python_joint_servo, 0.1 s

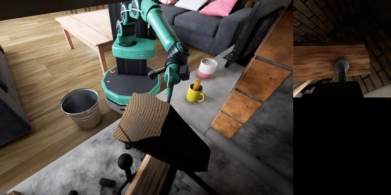R joints -30 45 13 54 71 -45 -125, 817 231 767, 98 -21 -6, -4 -45 89, 0. Torso joints 266. Camera 1024 197 1024, -70 -3 -71, -6 100 2
arm.servo_j([-0.523, 0.785, 0.232, 0.948, 1.247, -0.780, -2.175])
arm.gripper.move(0.000)
torso.move(0.266)

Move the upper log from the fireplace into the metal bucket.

arm.servo_j([-0.522, 0.777, 0.238, 0.949, 1.213, -0.792, -2.156])
